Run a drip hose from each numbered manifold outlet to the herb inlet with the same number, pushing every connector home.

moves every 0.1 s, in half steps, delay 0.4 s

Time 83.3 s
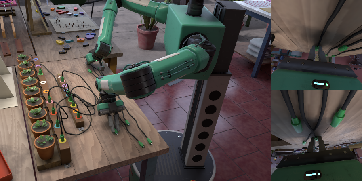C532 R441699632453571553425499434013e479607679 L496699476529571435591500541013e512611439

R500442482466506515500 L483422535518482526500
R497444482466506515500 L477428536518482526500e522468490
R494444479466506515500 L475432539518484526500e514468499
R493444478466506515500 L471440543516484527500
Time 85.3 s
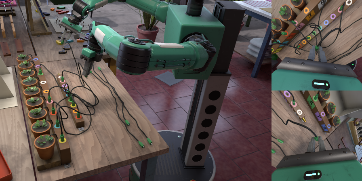C532 R409654604454586477411453502013e487602693 L454659527471595489539522589013e507594448

R452508470467510483500 L466534542518482528500
R470532477467510483500 L477554533518482528500
R484552481467510483500 L482564527518484526500
R496566489469510484500 L487568521516484524500
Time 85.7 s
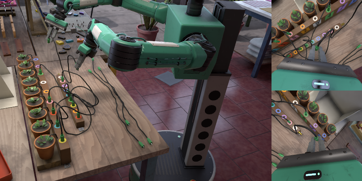C532 R393650595464585461407469518013e480607682 L442658541454589496523516596013e500596457

R504568493473508485500 L490566515515486523500
R505558497482506490500 L495554509510492516500e490546512
R504540498491502495500 L499536504505496507500e492528512
R504518498 L502516501
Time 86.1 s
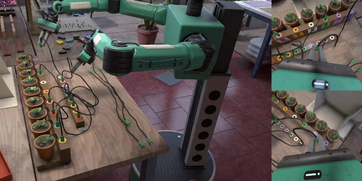C532 R385656590472577443405488530013e477617675 L436669548438578500508507599013e495605461

R504506498500500500500
hold
L501498498
hold
